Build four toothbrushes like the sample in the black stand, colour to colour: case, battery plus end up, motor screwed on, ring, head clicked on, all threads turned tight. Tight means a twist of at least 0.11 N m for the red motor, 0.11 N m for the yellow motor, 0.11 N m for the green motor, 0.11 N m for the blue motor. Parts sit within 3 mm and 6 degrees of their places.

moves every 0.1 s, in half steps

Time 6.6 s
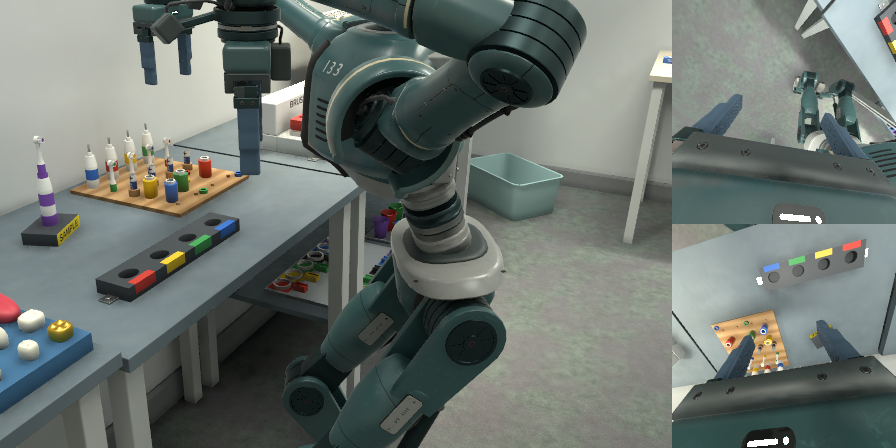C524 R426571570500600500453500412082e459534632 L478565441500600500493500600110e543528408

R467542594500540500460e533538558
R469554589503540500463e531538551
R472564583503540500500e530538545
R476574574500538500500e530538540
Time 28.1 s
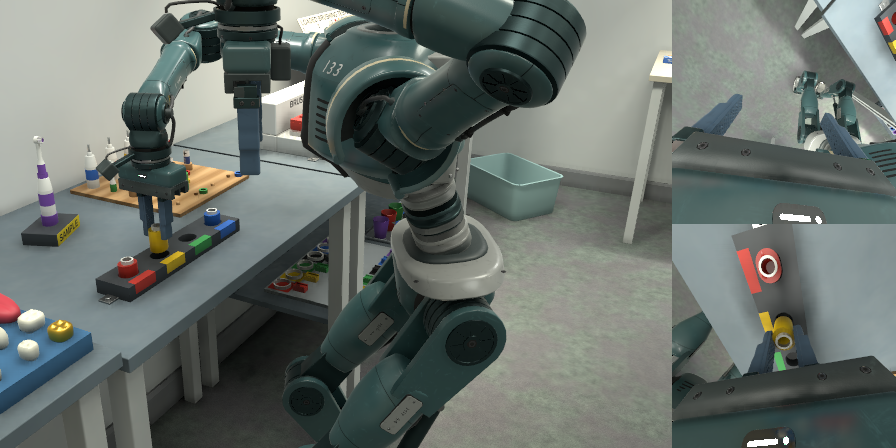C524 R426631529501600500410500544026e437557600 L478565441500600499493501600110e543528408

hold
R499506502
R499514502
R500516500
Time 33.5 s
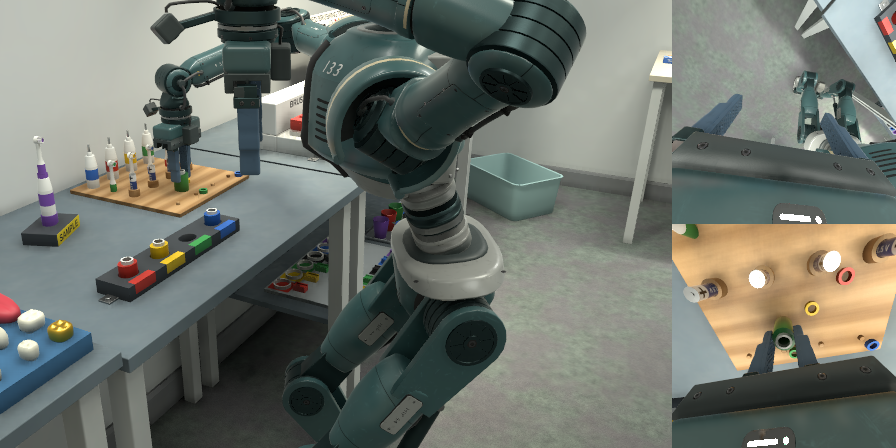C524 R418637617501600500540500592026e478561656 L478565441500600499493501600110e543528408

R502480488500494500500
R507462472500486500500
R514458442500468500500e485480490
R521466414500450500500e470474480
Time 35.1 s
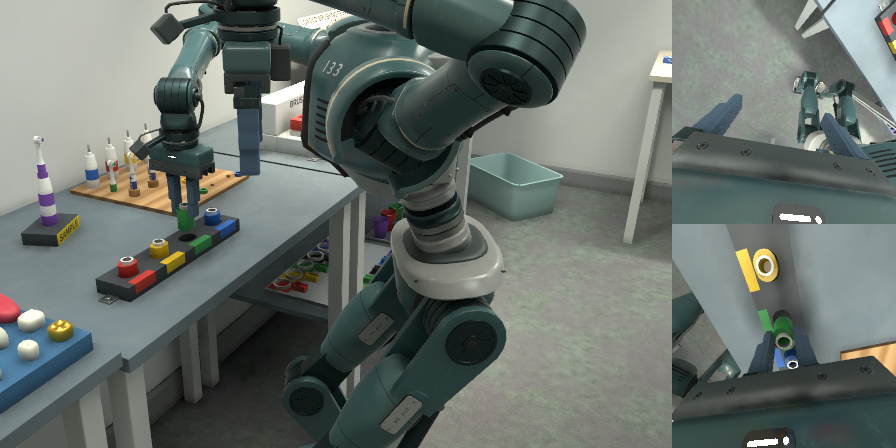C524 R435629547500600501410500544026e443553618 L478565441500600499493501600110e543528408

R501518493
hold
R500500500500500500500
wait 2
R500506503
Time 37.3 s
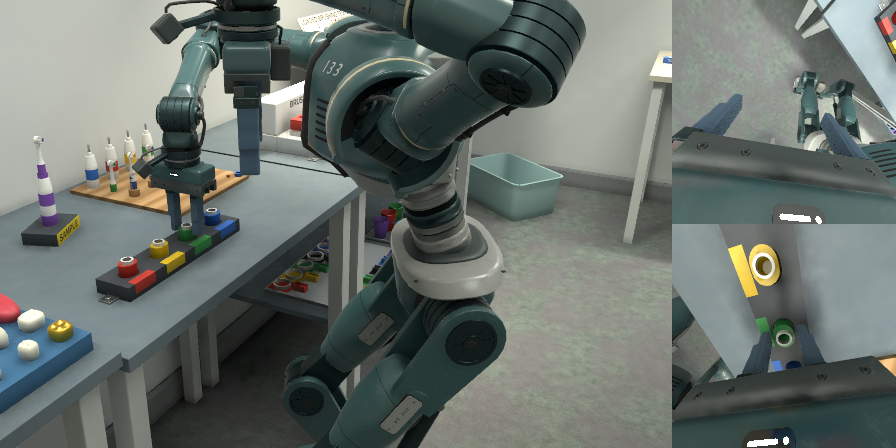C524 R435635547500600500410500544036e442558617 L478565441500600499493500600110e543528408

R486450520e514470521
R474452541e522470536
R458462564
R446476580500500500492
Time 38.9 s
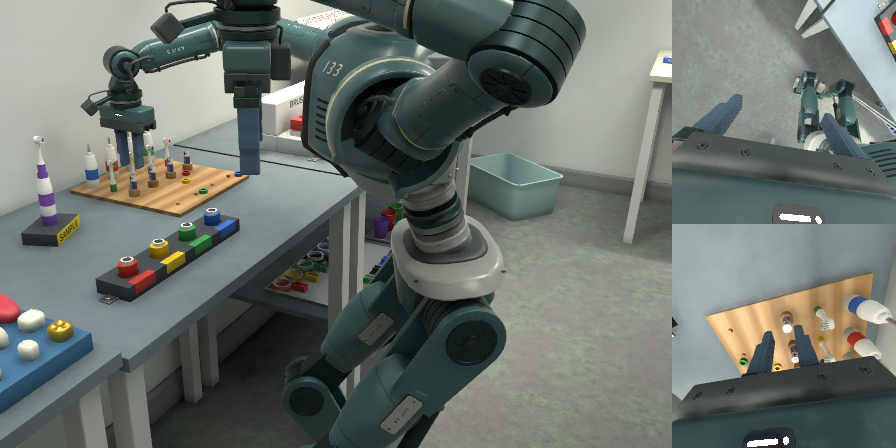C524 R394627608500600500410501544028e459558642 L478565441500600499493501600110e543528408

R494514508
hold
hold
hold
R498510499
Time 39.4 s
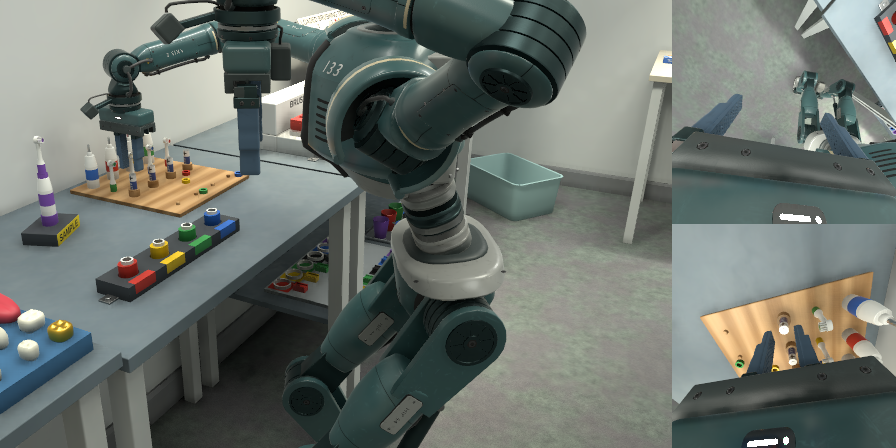C524 R394628608500600500410500544028e459558642 L478565441500600499493500600110e543528408

R500520500
R501522498
R501518498
hold
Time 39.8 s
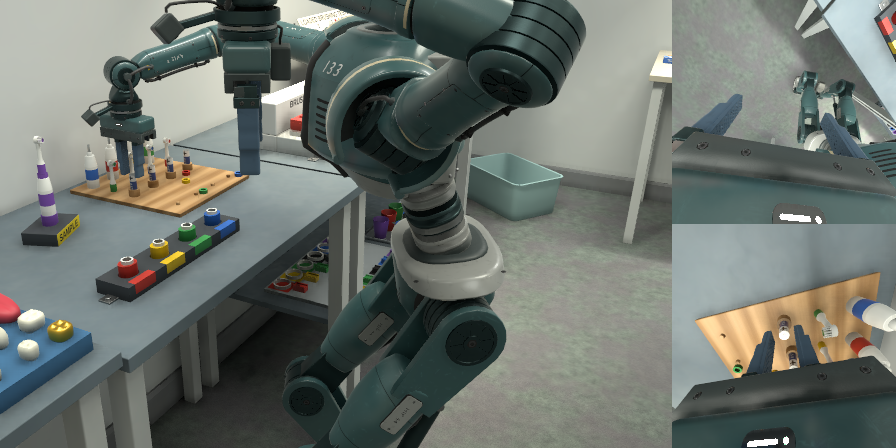C524 R394632608500600500410500544028e458560642 L478565441500600499493501600110e543528408

hold
R500500500
R500500500500500500481
hold
hold
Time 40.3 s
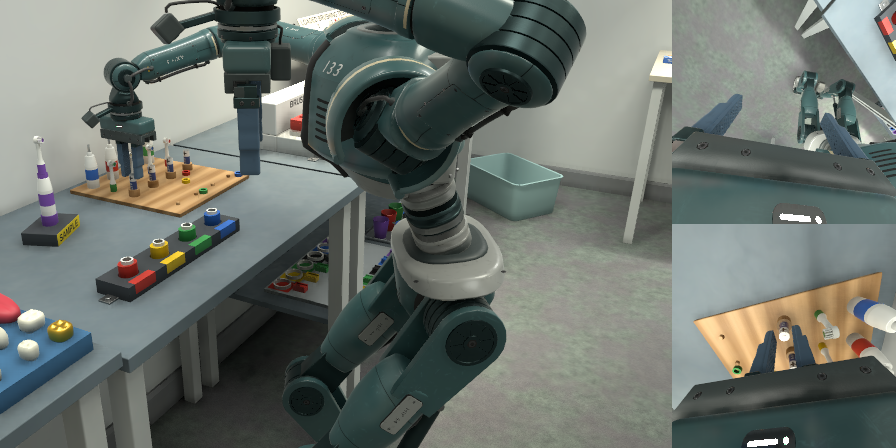C524 R394633608500600500410500544019e458560642 L478565441500600499493501600110e543528408

hold
hold
hold
R500500500500500500496
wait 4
R500476500
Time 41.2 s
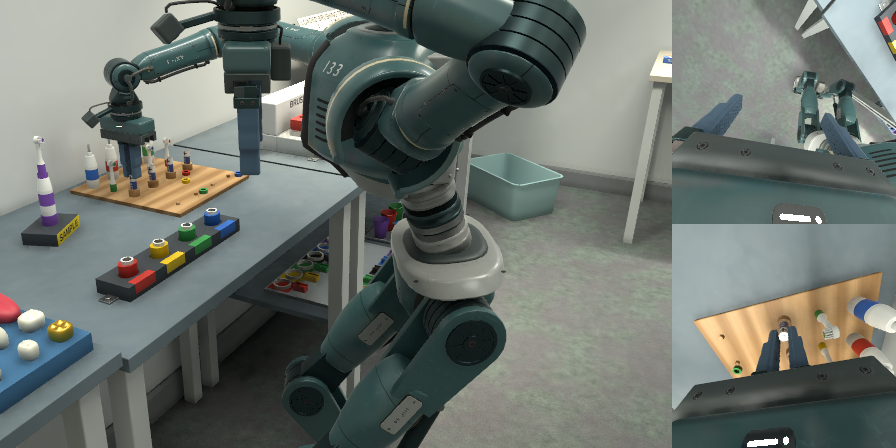C524 R394633608500600500410500544013e458560642 L478565441500600499493500600110e543528408

R504452495
R525438479
R547440461
R565454442
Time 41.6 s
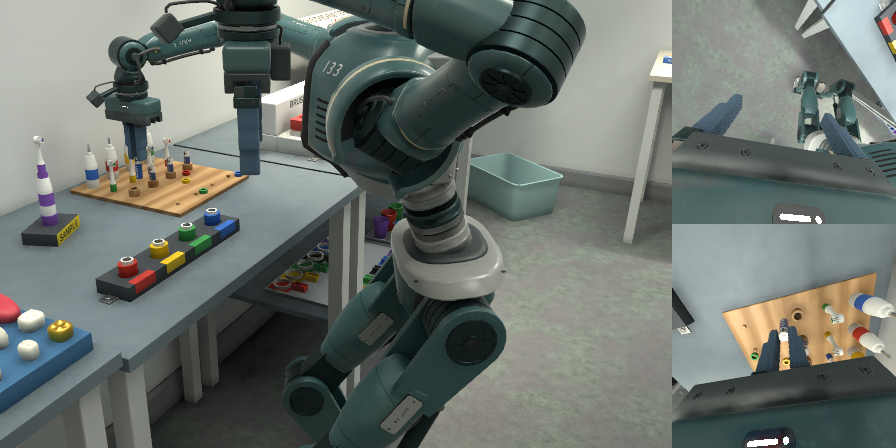C524 R400620602500600500410499544013e461556644 L478565441500600499493500600110e543528408

R575468432e515480510
R581480429e512482507
R582488427e504486501
R583494426e497488495
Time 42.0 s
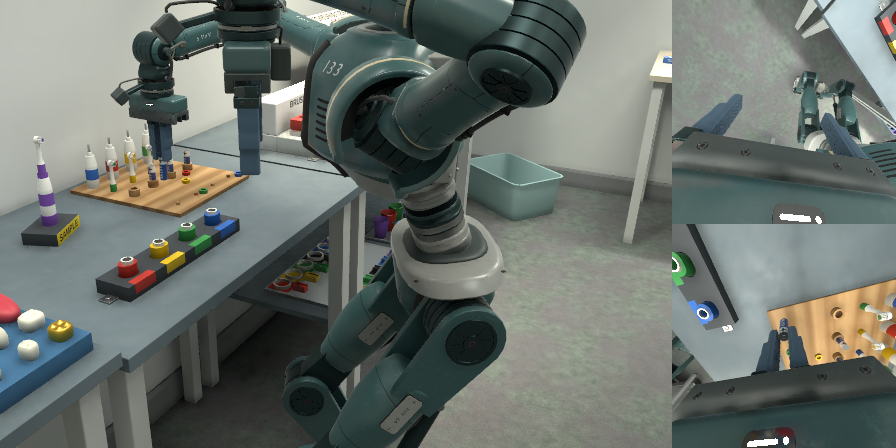C524 R418616587500600500410499544013e464552645 L478565441500600499493501600110e543528408

R583496426
R582498427
R582500427
R577504431
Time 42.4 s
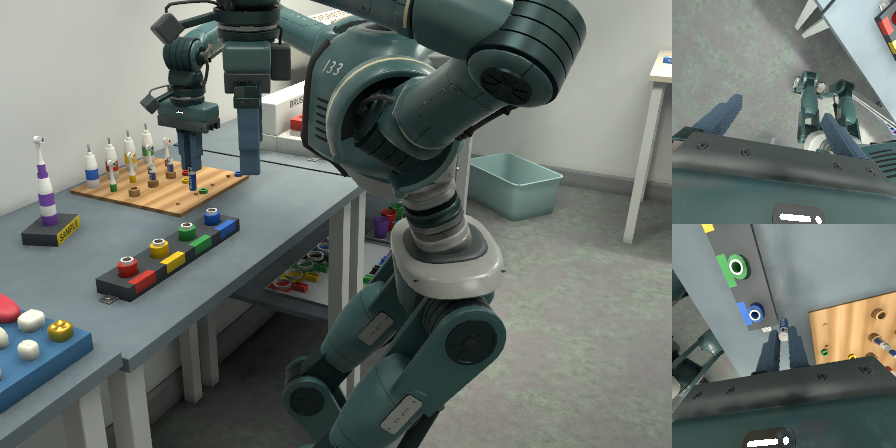C524 R436615571500600501410499544013e461550642 L478565441500600499493501600110e543528408

R568510439
R543518460e477494474
R519524482
R504518495
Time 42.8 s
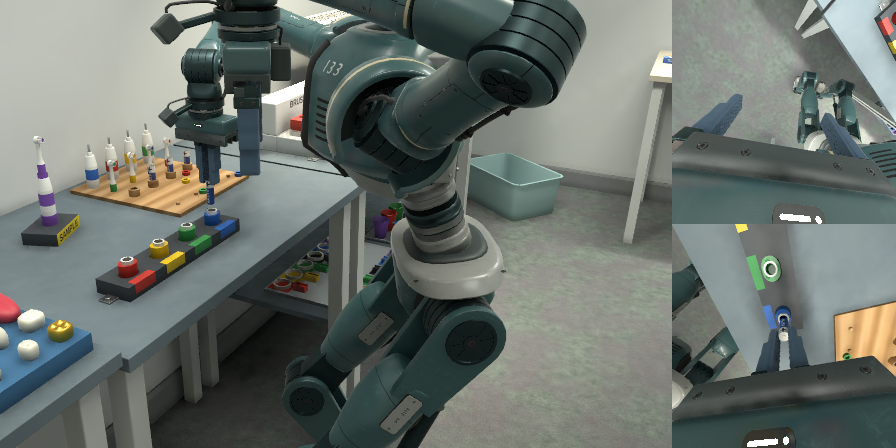C524 R443619564500600501410500544013e456549636 L478565441500600500493500600110e543528408

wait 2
R500500500
hold
R501506498
R501512498
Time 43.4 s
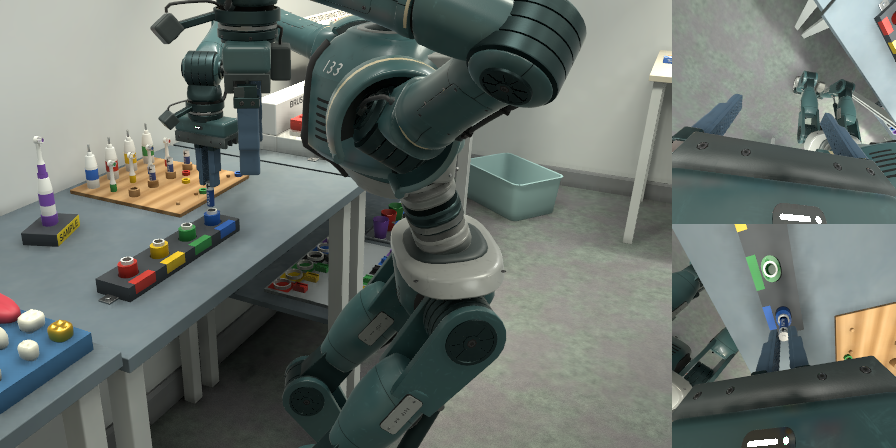C524 R443620564500600500410500544013e455550636 L478565441500600499493501600110e543528408

R503516500
R500514500
R500508500
hold
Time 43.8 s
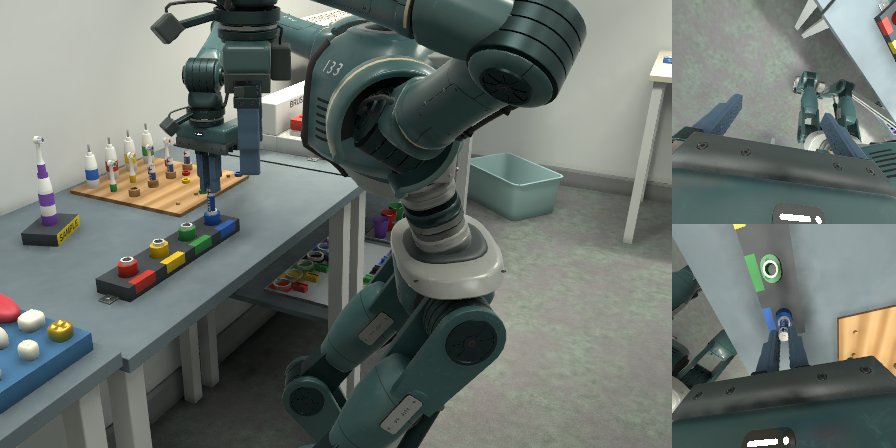C524 R443623564500600500410500544013e455551636 L478565441500600499493501600110e543528408

hold
hold
R500514500
R500526500
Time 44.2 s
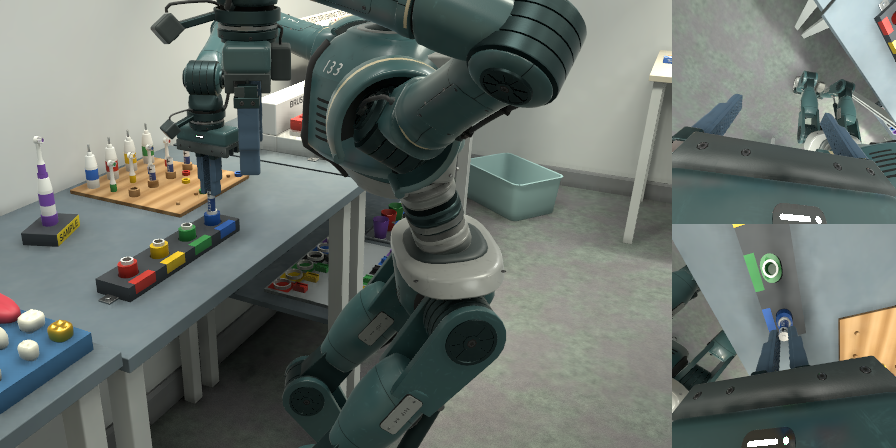C524 R444625564500600500410500544013e454552636 L478565441500600499493500600110e543528408

R499536502
R500536500
R500530500
R500518500
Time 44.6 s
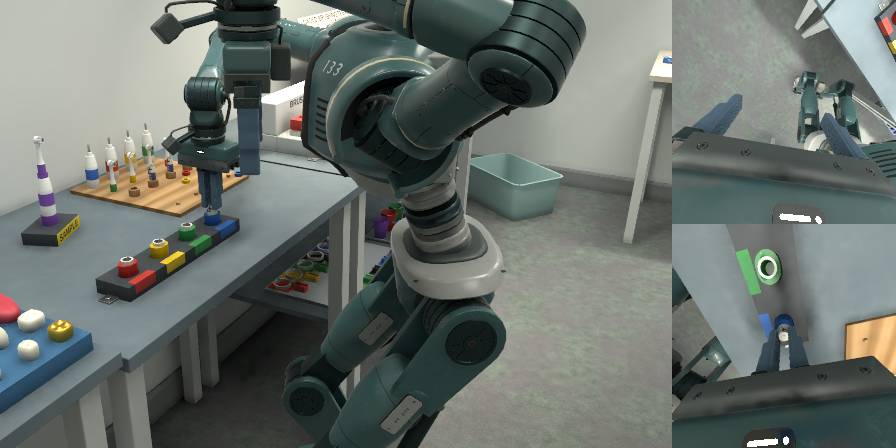C524 R444632564500600500410500544013e453555635 L478565441500600499493500600110e543528408

R500508500
R500502500500500500510
hold
hold
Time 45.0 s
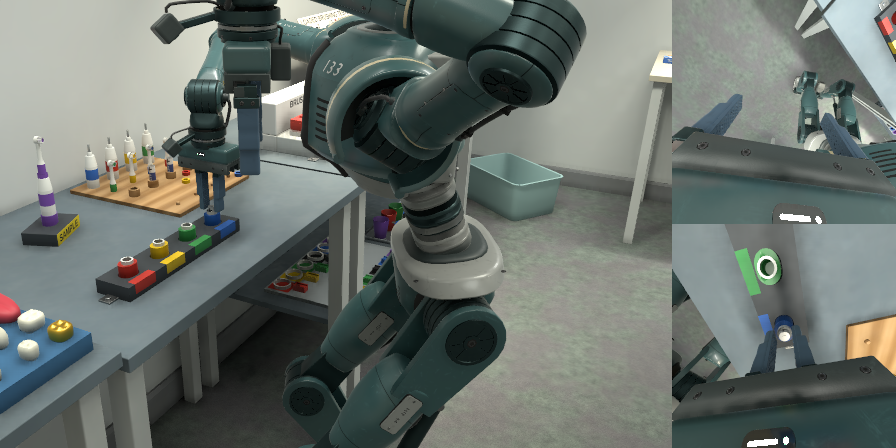C524 R444632564500600500410500544023e453556635 L478565441500600499493500600110e543528408

hold
R499496502
R496482505
R490466512
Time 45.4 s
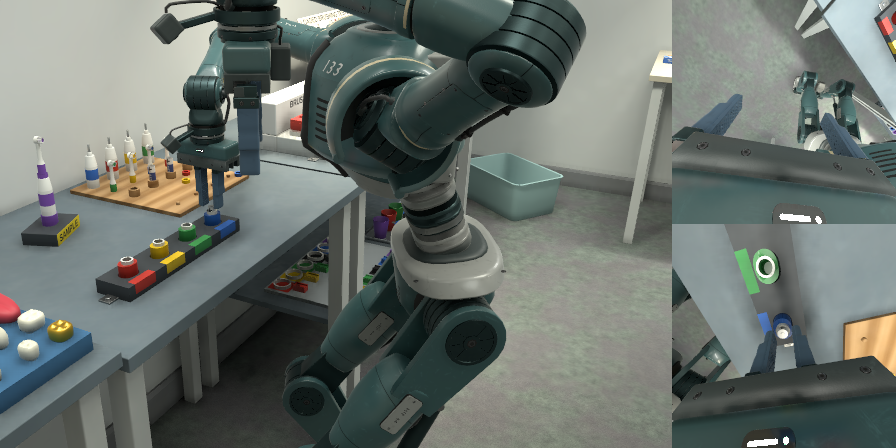C524 R443630565500600500410500544023e453555636 L478565441500600499493500600110e543528408

R471466539e530484530
R451474566e546488548
R439482585
R435490589500500500505
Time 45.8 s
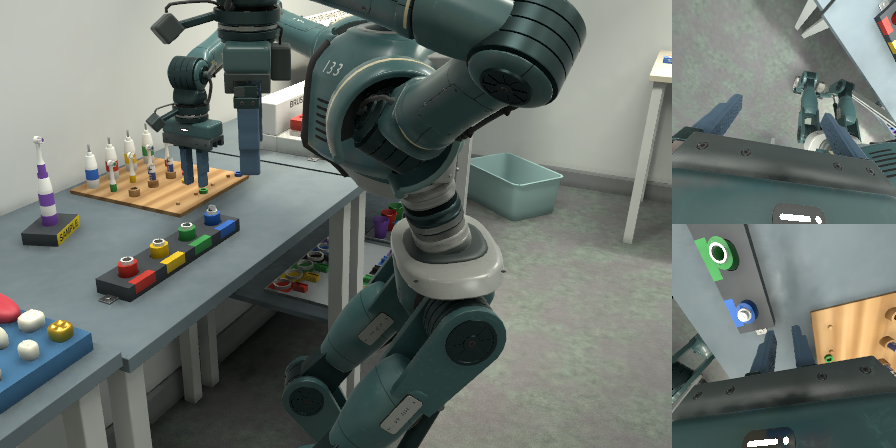C524 R434625577500600500410500544023e462553644 L478565441500600500493500600110e543528408

R434496591
R434498588
R433498590
R434500591
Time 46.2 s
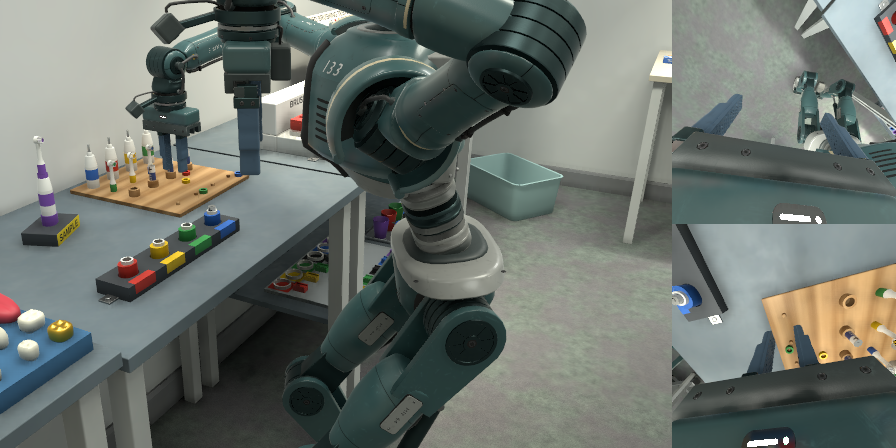C524 R418624598501600500410501544028e470556650 L478565441500600500493500600110e543528408

R435502589e508504506
R435504589
R436506585
R444508576
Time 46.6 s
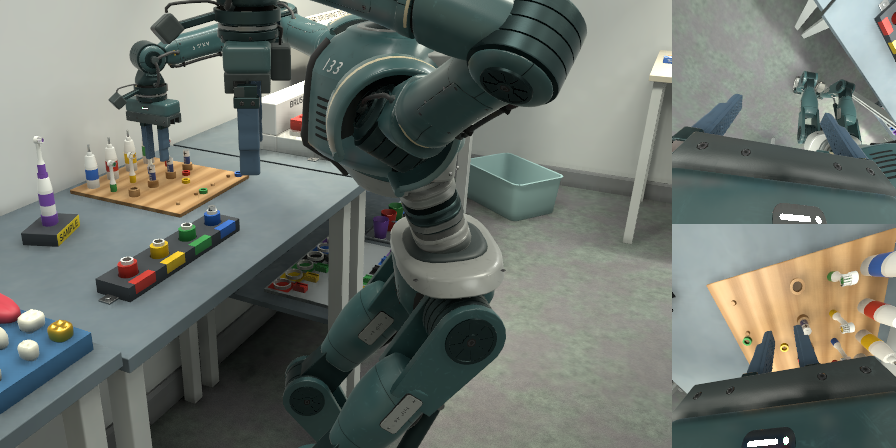C524 R406625615501600500410501544028e470557651 L478565441500600499493501600110e543527408

R461514551
R479520526
R492516509
hold
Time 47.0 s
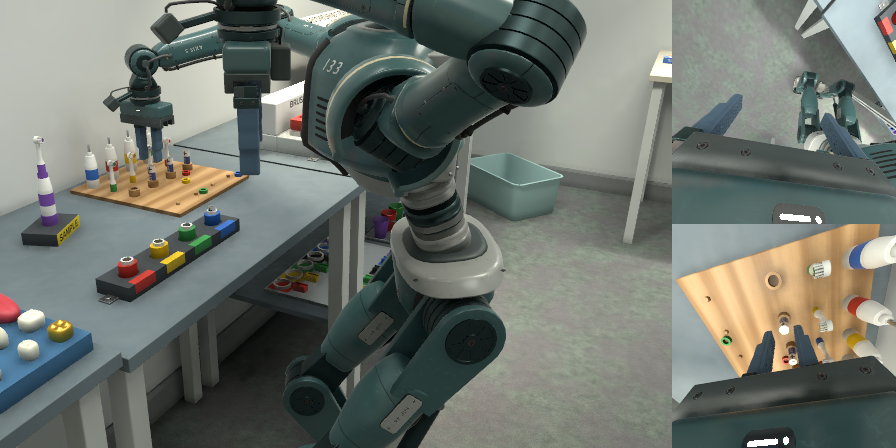C524 R401628623500600500410500544028e469559650 L478565441500600500493500600110e543527408

hold
hold
R498510499
R498520499
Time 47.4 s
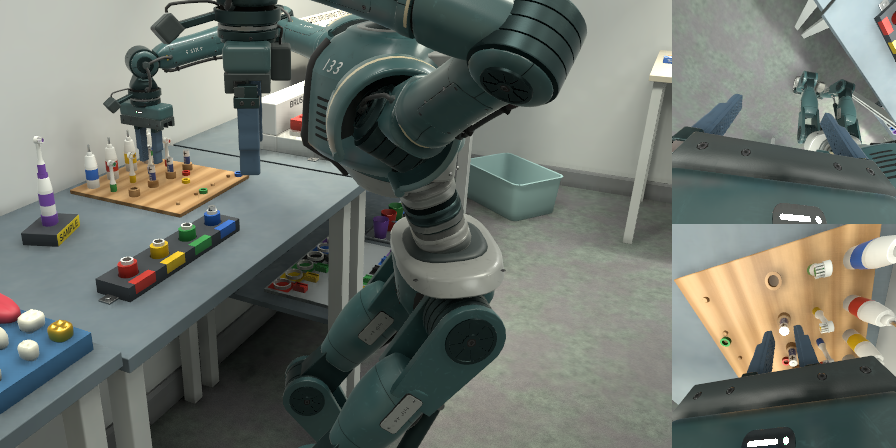C524 R401630623500600500410500544028e469559650 L478565441500600499493500600110e543527408

R500522500
R500518500
hold
hold
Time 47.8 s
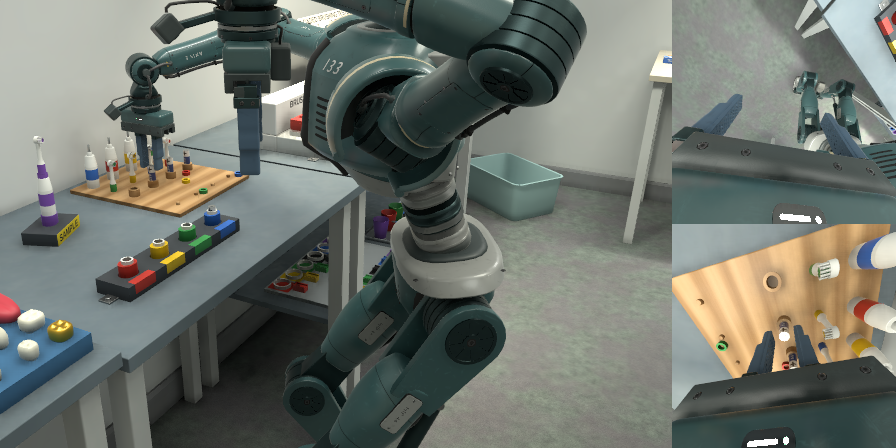C524 R401633623500600500410500544028e468560650 L478565441500600499493500600110e543527408

R500500500
R500500500500500500481
hold
hold
hold
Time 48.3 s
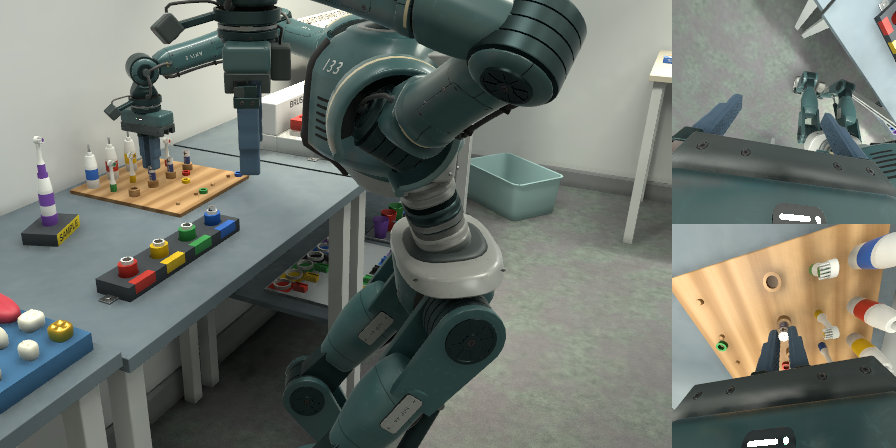C524 R401633623500600500410500544013e468560650 L478565441500600499493500600110e543527408

hold
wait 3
R500478500
R503456497e504480501
R512444476
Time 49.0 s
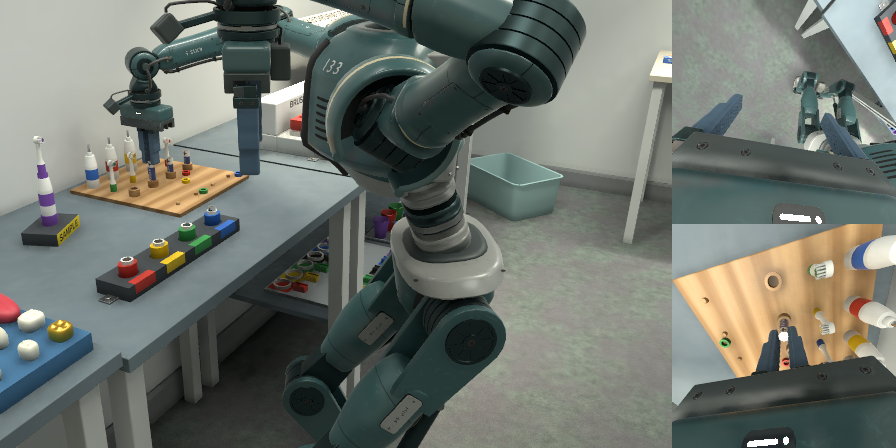C524 R401628622500600500410500544013e469558650 L478565441500600499493500600110e543528408

R523444449
R532454426
R538468415
R542480408
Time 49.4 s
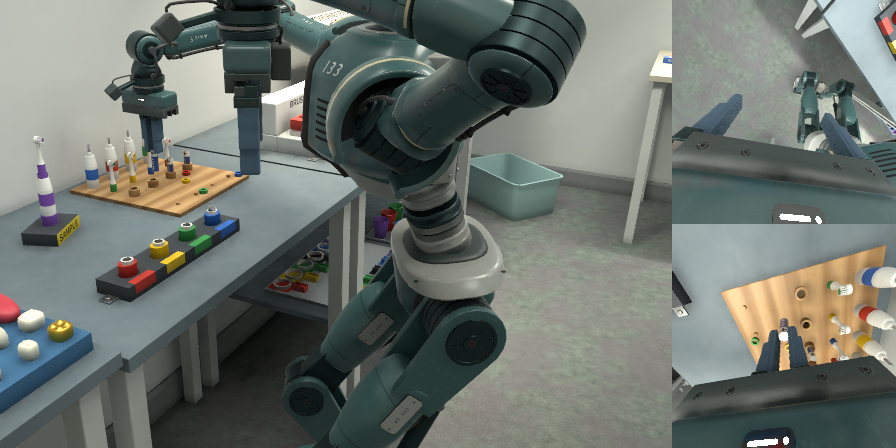C524 R407618608500600500410500544013e469555650 L478565441500600499493501600110e543528408

R543486406e480482481
R541490405
R541492405
R544494404
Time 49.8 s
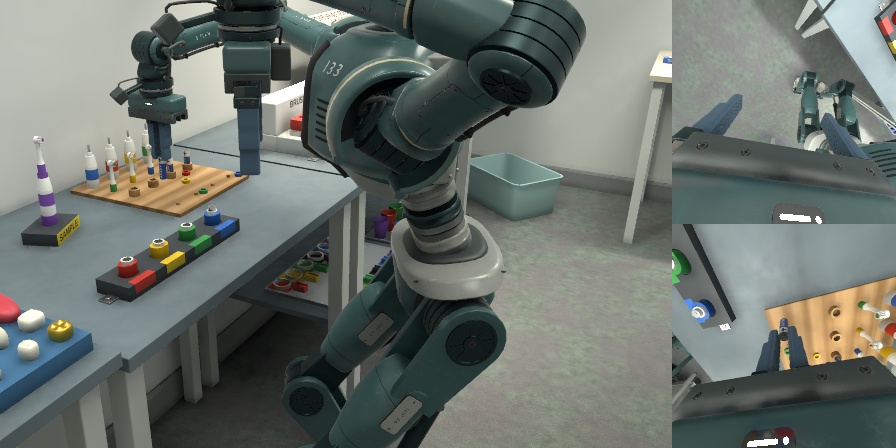C524 R416616588500600501410500544013e463551645 L478565441500600499493501600110e543528408

R543496406
R541498405e460482454
R543500403e457478445
R543500403
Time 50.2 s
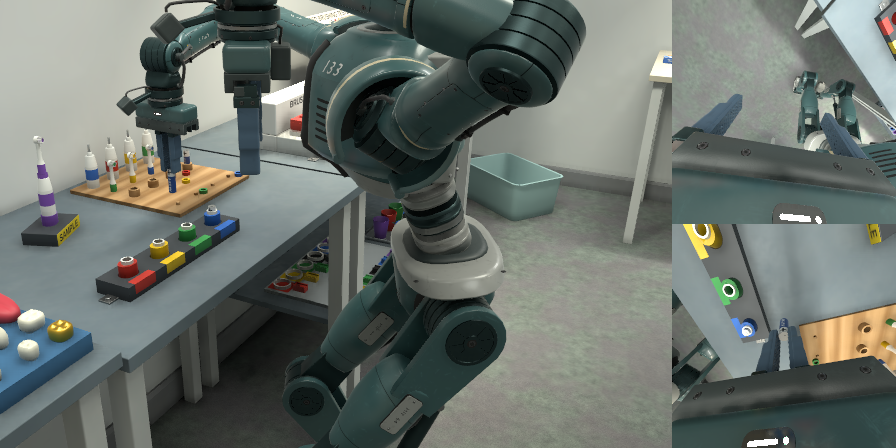C524 R424615570500600501410500544013e454548635 L478565441500600499493501600110e543528408

R543500406
R539504413
R535510425
R521518452
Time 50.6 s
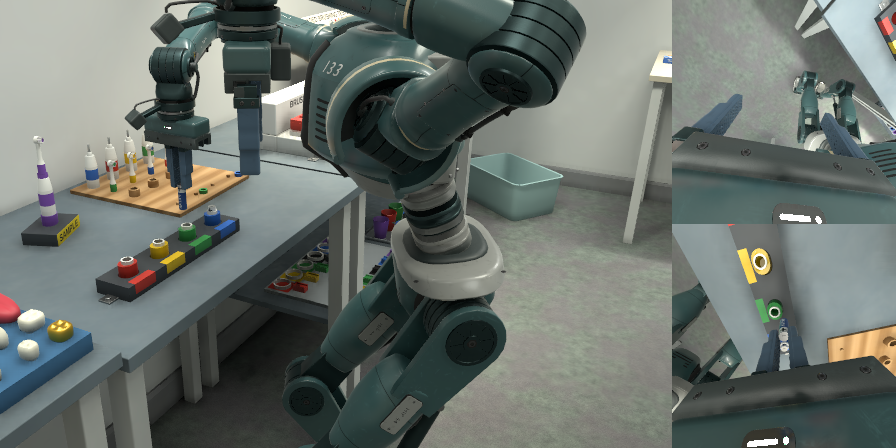C524 R433616549500600501410500544013e446546621 L478565441500600499493501600110e543528408

R509524479
R501518496
hold
hold
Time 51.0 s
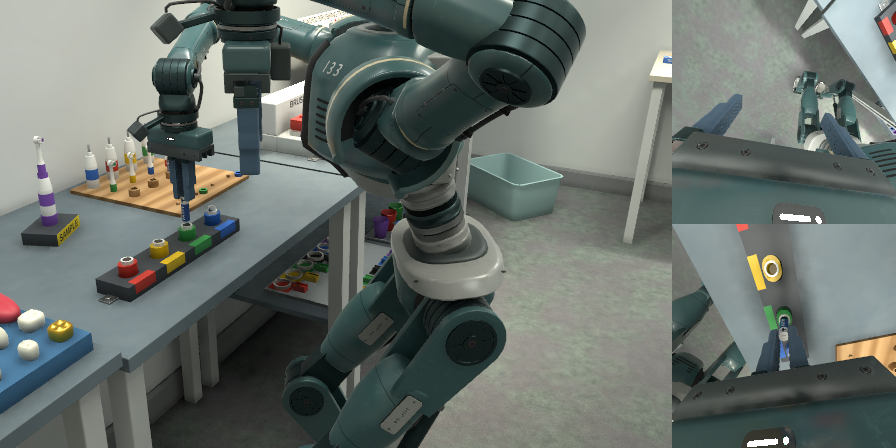C524 R435620546500600501410500544013e444547618 L478565441500600499493501600110e543528408

hold
R499506502
R500512500
R500516500
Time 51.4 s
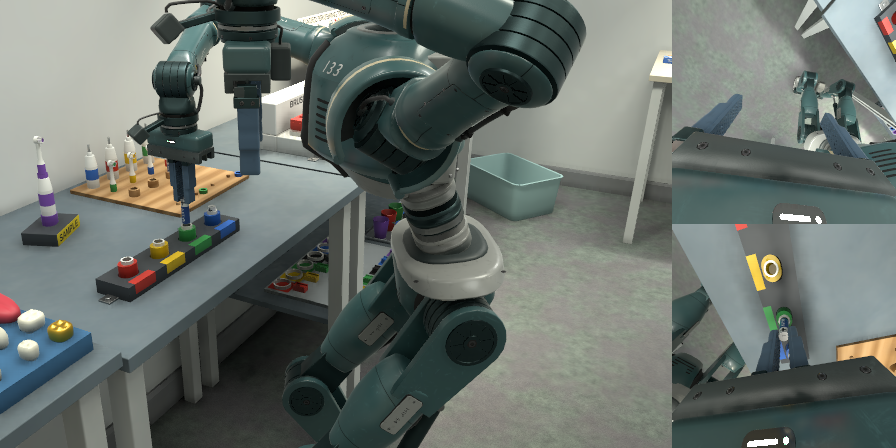C524 R435621546500600500410500544013e444548618 L478565441500600499493500600110e543528408

R500514500
hold
hold
hold
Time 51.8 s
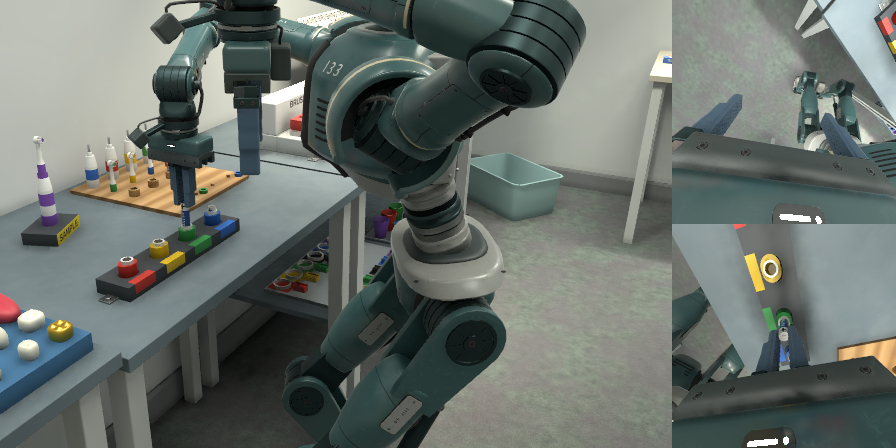C524 R435623546500600500410500544013e444549618 L478565441500600499493500600110e543528408

R500514500
R500528500
R500536500e495510496
R500536500
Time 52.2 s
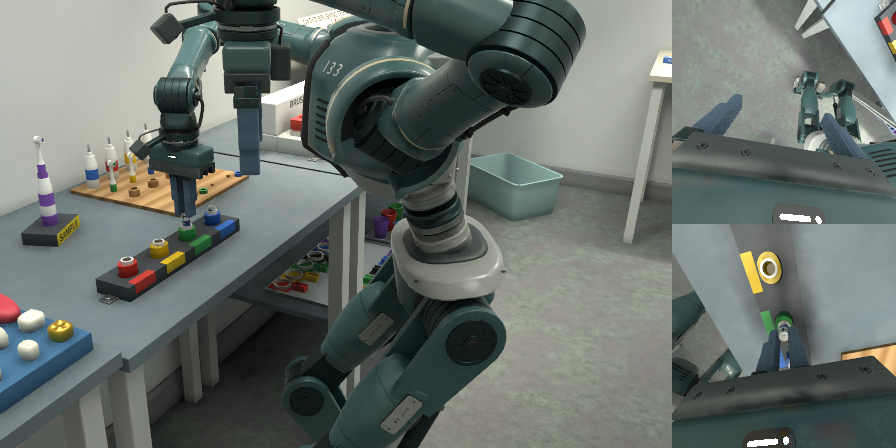C524 R435629546500600501410500544013e443551617 L478565441500600499493500600110e543528408

R500528500
R500518500
R500510500
R500504500500498500511
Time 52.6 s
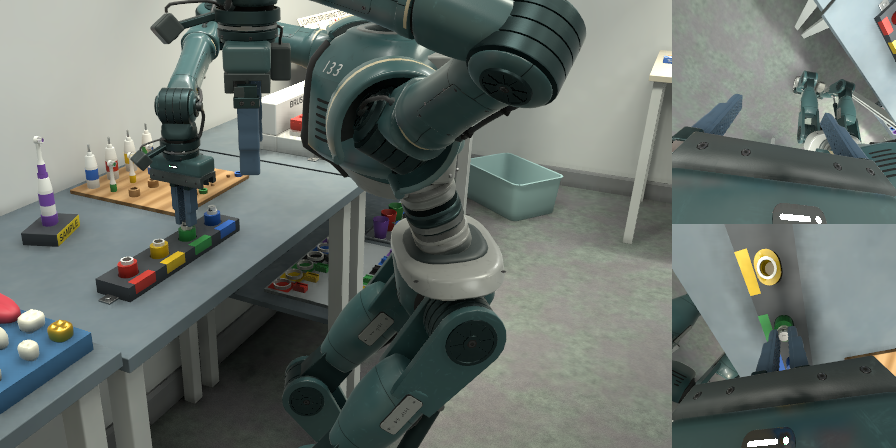C524 R435632546500600501410500544013e442553616 L478565441500600499493500600110e543528408

hold
hold
hold
R499496502
R498482506
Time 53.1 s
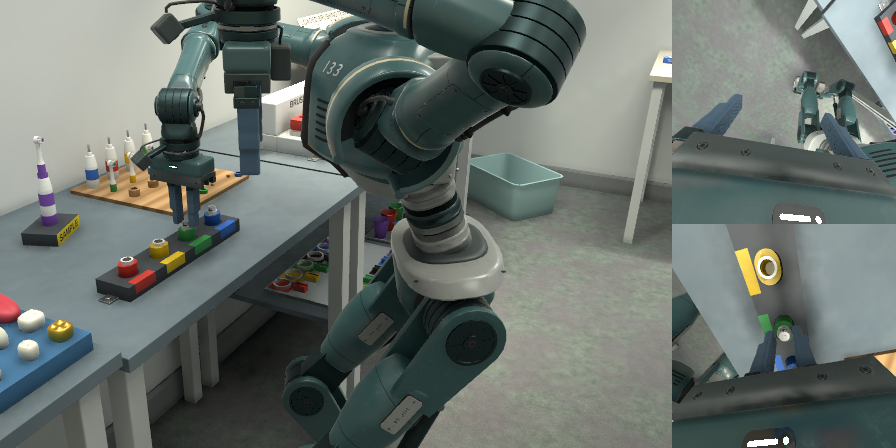C524 R435632546500600501410500543024e442553616 L478565441500600499493500600110e543528408

R496468515
R486468546
R477474576
R470484597
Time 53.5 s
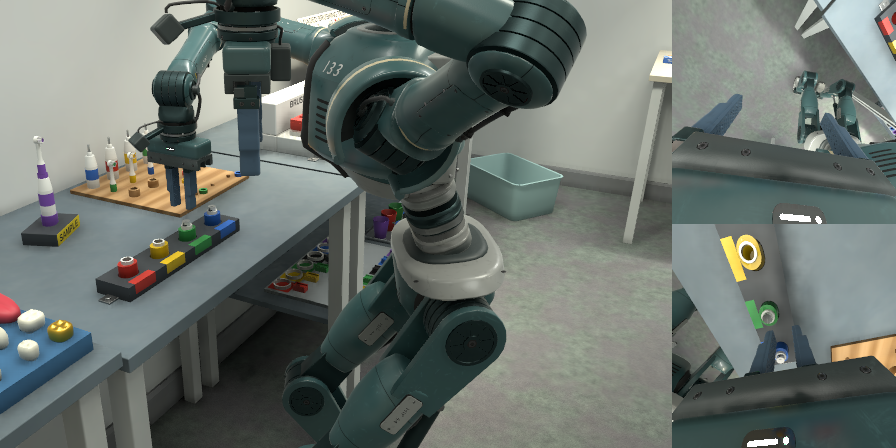C524 R432626553500600500410500543024e447551626 L478565441500600500493500600110e543528408

R470490604500500500505e555500578
R468494606
R468496606
R468498606
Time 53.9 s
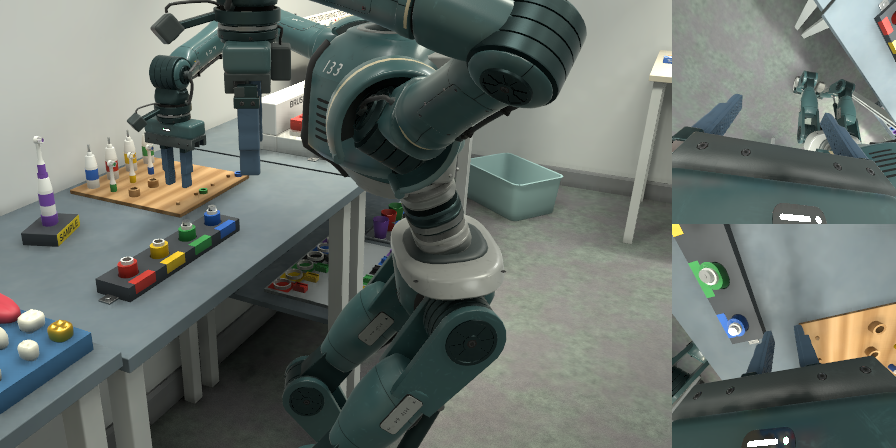C524 R426624575500600500410500543029e460552642 L478565441500600500493500600110e543528408

R467498604
R468500603
R468502603
R468502606e538510526
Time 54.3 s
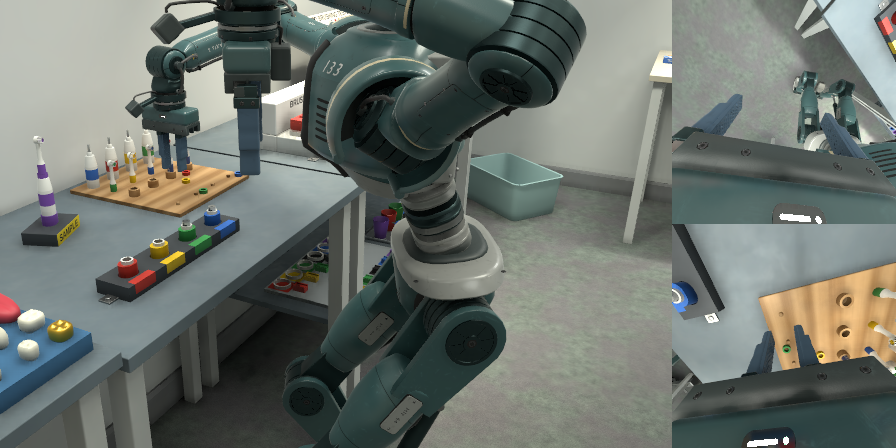C524 R418624600500600500410501543029e471556652 L478565441500600500493500600110e543528408

R468500606e536502522
R468500603
R469502601
R471506600
